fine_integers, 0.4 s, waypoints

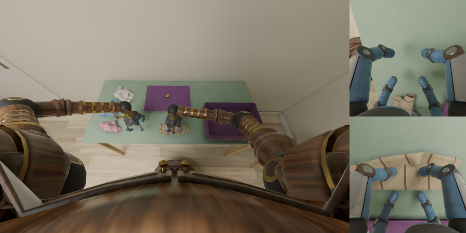R 503 9 831, 0 -1 -100, 71 70 -1, 75, tips 0 -47 178, 48 0 179, 0 48 179, -48 0 179. L 503 324 864, -1 0 -100, 70 71 -1, 90, tips 0 55 179, 54 0 179, 0 -54 179, -54 0 179. Base. Head 0 62. Camera 101 3 1786, 46 0 -89, 0 -100 0
50301,898,83081,-12081,-28992,114,7517,0,-4704,17842,4767,3,17897,-5,4773,17874,-4780,-11,17867,50259,32413,86398,-11939,-28988,69,8968,0,5487,17889,5448,12,17906,4,-5440,17901,-5433,-35,17898,0,0,0,-4,10833

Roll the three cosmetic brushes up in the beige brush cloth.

50306,865,81881,-12083,-28999,89,7530,0,-4680,17846,4738,3,17905,-5,4741,17882,-4736,-11,17872,50258,32394,86404,-11940,-28986,67,8965,0,5435,17886,5411,12,17896,4,-5377,17892,-5415,-35,17890,-2,14,1,16,10833
